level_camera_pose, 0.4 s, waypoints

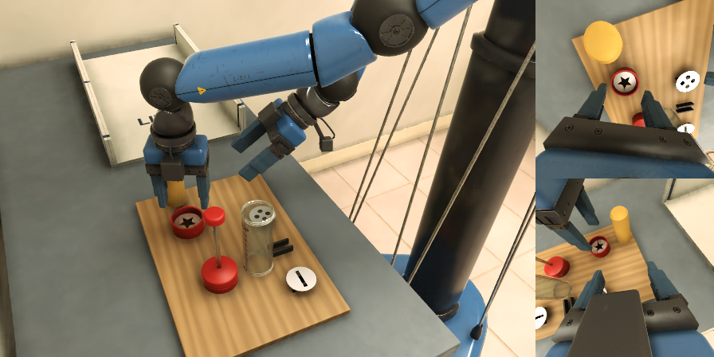R -42 541 698, -74 66 -16, -21 0 98, 78. L -144 555 601, 0 100 0, 100 0 -4, 62. Base. Camera 642, 0 65 76, 100 -1 0
R490635425426566484479500598078 L464639400500600500600500496062 B500500500

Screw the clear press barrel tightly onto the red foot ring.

R480641412431566471462500593071 L470623390500600500594500534068
